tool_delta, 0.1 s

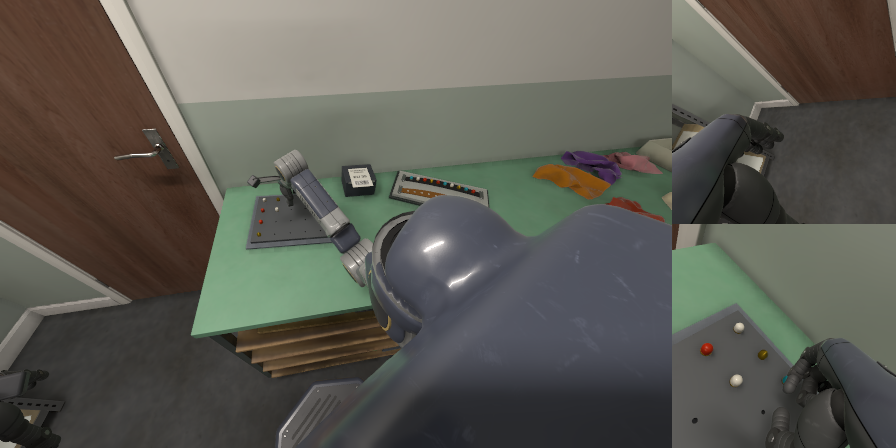R -166 537 587, 0 100 0, -35 0 94, 7, tips 18 31 107, 18 63 108, 6 43 74, -10 40 66, -22 39 59. L -454 448 18, 0 100 0, 76 0 -65, 96, tips 15 12 123, 21 -106 124, 4 -106 125, -13 -107 122, -28 -104 102. Base. Head -50 48. Camera 598, 0 75 67, 100 0 0

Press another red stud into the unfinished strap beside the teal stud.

R549515501500500495499t500501500i500500500m500500500r500500500l501500500 L500500500500500500500 B500500500 E501500
